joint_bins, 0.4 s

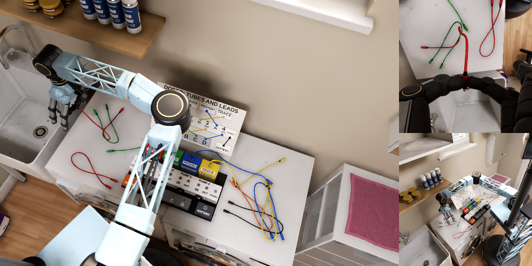R joints -18 84 88 92 -83 88 -79, 404 641 319, -1 -1 -100, -99 -15 1, 3, tips 0 -15 158, 30 95 176, 0 12 161, -30 95 176. Torso joints 764. Base. Camera 169 -161 1401, 39 28 -88, 64 -76 5

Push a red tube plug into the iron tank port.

126 116 142 126 140 142 81 0 128 128 128 128 128 128 128 128 128 128 128 128 127 128 128 128
